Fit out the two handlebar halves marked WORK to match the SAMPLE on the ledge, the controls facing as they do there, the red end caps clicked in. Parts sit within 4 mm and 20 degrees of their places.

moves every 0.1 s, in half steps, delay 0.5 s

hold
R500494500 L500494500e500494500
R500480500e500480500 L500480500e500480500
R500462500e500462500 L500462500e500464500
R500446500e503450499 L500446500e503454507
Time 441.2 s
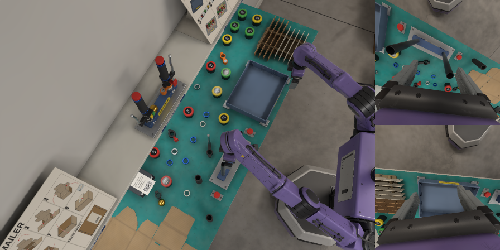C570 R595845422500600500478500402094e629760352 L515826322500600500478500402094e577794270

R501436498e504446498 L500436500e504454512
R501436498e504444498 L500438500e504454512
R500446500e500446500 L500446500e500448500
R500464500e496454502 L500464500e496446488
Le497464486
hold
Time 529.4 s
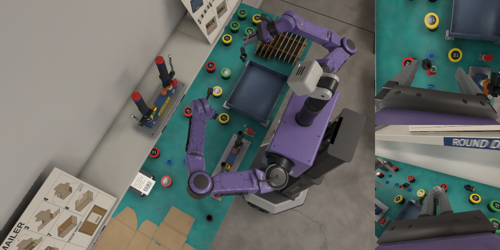C570 R537823462416553490488499599013e655837455 L491855386512595529581507442094e484792286

R487434377499460497500 L491522496492542519500
R478438376499464497500 L488524497492544519500
R468446374500464500500 L486526496495544518500
R458452375498464499500 L486530496497542519500
R451460377497462501500 L483534496499542521500
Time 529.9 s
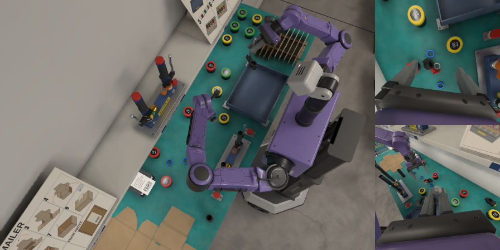C570 R540808440424553462455499589013e649832462 L490859385508598518557510418094e484790293

R446466381498460499500e416362515 L481536497499542521500
R449476398497458501500e411384504 L478538497499540521500
R456486417498458499500e412410500 L479538499499538521500
R469494444498464499500 L482534498501532517500
R481498466500472500500 L487526501502526516500
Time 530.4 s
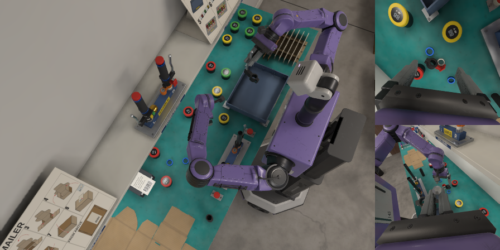C570 R534795414438554443432499573013e637809473 L488865385498599512526512404094e484788297

R491500485500482500500 L493516500501516510500
R497500493500490500500 L497508501501510506500
hold
R500500500498498499500
hold
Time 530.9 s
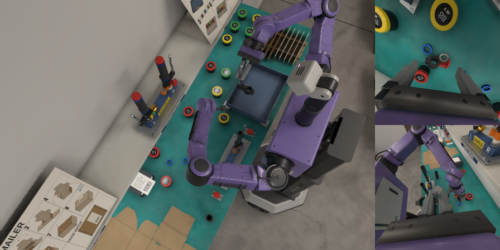C570 R525791395458553427413500550013e620785475 L483873384488598514496514401094e484789298

hold
hold
hold
hold
L497514501501500498500
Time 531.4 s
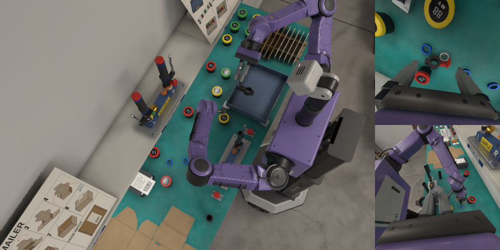C570 R524791394462553424410500544013e616783474 L482875384485598515490514402094e484789298

L493528503503500495500
L491548506502498494500
L490556508503498495500
L493554507502498497500
L496542507
L497526505
L499514504
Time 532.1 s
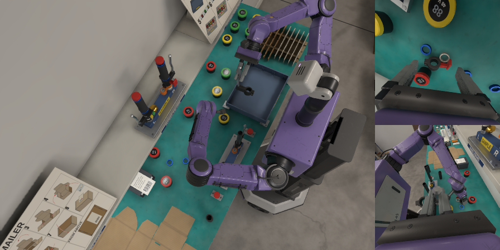C570 R524791394463553424410500544013e616783474 L482877385487598516490515402094e483791298

hold
L500502500
hold
L501500498500500500460
L501500498500500500460
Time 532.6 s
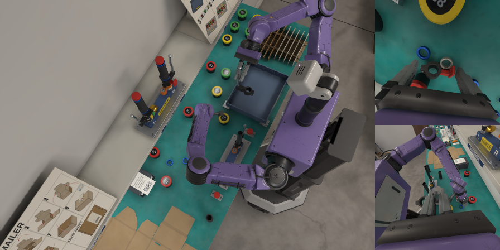C570 R524791394463553424410500544013e616783474 L480887386489598517491516402094e482797301

L500500500500500500460
L500500500500500500490
L500500500500500500490
L500500500500500500490
L500498500
L500488500
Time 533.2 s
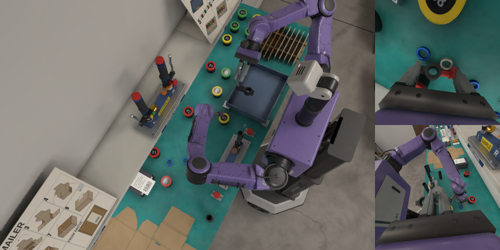C570 R524791394463553424410500544013e616783474 L481887386489598517491516402076e482797301

L500476500
L501462496499498497500
L499454490499496494500e501488479
L496462473497492486500e500494467
L493476455495486478500
L491490444495480471500
R499500497 L489498443496476466500
L488502449496474462500
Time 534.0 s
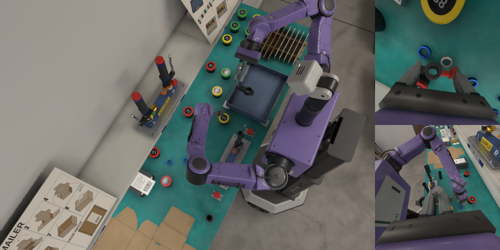C570 R524791394463553424410500544013e616783474 L480884386489598517492516402076e482796300

L485502457496474462500
L481500466498472463500
L480500475501472462500
L476500482502472463500
L474500488504472464500
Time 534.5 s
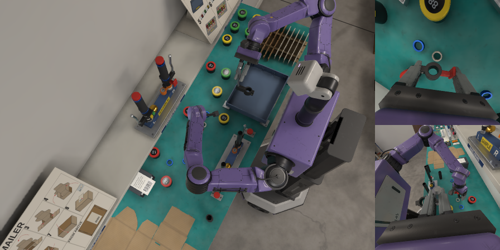C570 R524791394463553424410500544013e616783474 L479879377503599514505514401076e482796291

L468498494506472466500
L466498497507470467500
L460498500509470468500
L456498502512470467500
L450498503514470468500
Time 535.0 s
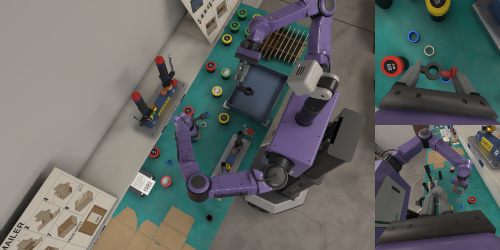C570 R524791394463553424410500544013e616783474 L475879370528594517529508405076e482801285

L446500506514470471500
L445500505515470474500
L446502503516470475500
L457506500515474481500
L468506501513480484500
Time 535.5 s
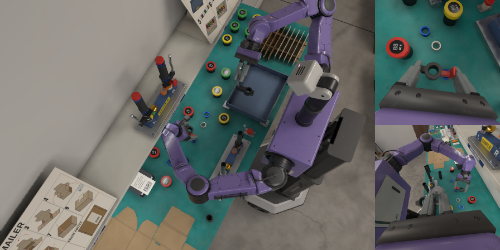C570 R524791394463553424410500544013e616783474 L467879370546584530550503414076e482808284

L481506500508488491500
L491504499505492496500
L498502499503496499500
hold
hold
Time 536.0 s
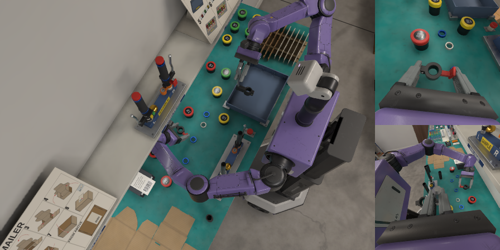C570 R524791394463553424410500544013e616783474 L456879370553569549568500427076e482815286

L500500500
hold
hold
hold
L500514500
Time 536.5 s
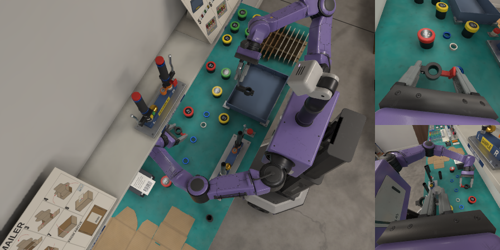C570 R524791394463553424410500544013e616783474 L454880370553565555573500431076e483818285

L500530500
L500538500
L500536500
L498524499500500500500
L500514500
hold
L501502498500500500512
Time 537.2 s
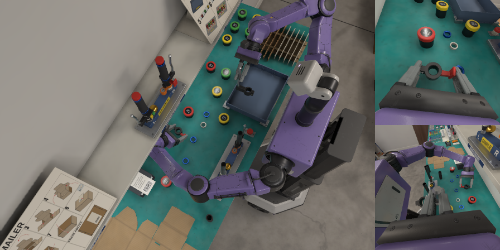C570 R524791394463553424410500544013e616783474 L453882370553564555573500431076e483819286

L500500500
hold
hold
L501498498
L495492492
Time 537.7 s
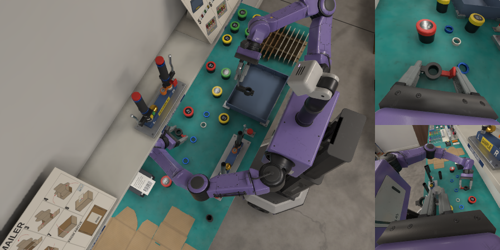C570 R524791394463553424410500544013e616783474 L453887370553564555572500431076e483821288

L489482488
L483472479500498500500
L479462474500494500500
L485454471500486500500
L496450473500476500500
L505450477500466500500
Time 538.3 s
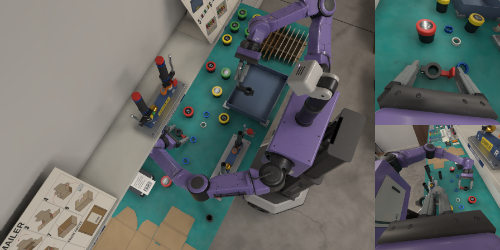C570 R524791394463553424410500544013e616783474 L453887370553564555573500431088e483821288

L512450482500460500474
L514456485500456500500
L515460491501454498500
L512466496501454498500
L510470499501454498500
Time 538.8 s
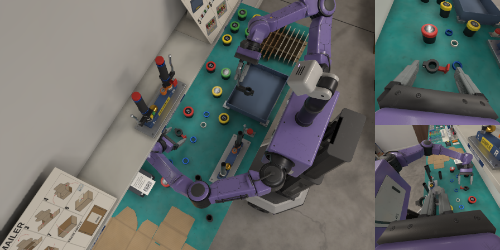C570 R524791394463553424410500544013e616783474 L450878365547565560579500439088e483817280

L508476503500454500500
L507482504500454500500
L503486507500456500500
L502492508500458500500
L499496509500460500500
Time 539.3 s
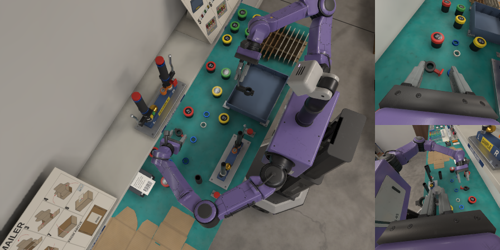C570 R524791394463553424410500544013e616783474 L453869362525565572595500468062e490812261

L498500511503464499500
L496502509503466499500
L496504509500470500500
L498506511500474500500
L498508511500476500500
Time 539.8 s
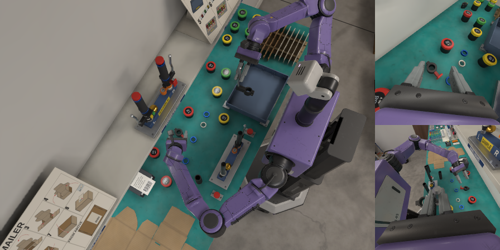C570 R524791394463553424410500544013e616783474 L454866363499565576600500501062e496810252

L496510509500476500500
L495510511500476500500
L495512511500476500500
L494514513500474500500
L492518512500472500500
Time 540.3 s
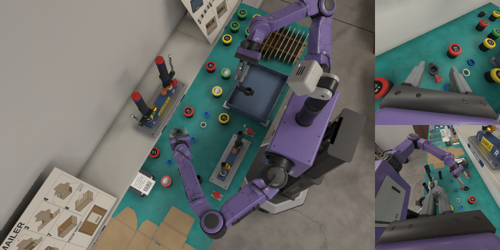C570 R524791394463553424410500544013e616783474 L453867365482564574597500524062e497807251

L491522513500472500500
L493524510500474500500
L495520508502478501500
L497514505502484501500
hold
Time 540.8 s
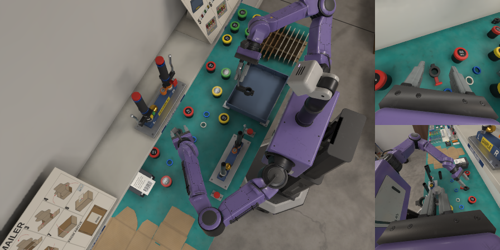C570 R524791394463553424410500544013e616783474 L452870368469565570591500541062e495807254

L500502500500496500500
hold
hold
hold
hold
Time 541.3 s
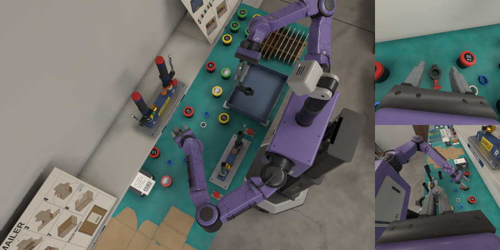C570 R524791394463553424410500544013e616783474 L451874370458564564583500555062e492811257

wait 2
L497512505
L494524513
L493542515
L492550512
L496548507
L498538503
L500524500
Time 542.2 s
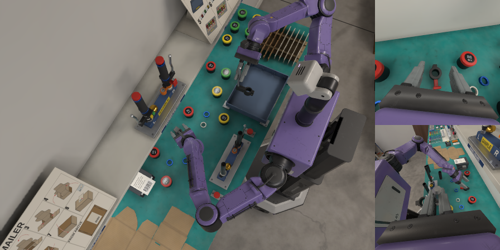C570 R524791394463553424410500544013e616783474 L450874370457564563583500556062e492812258

L500514500
hold
hold
hold
L501500498500500500460
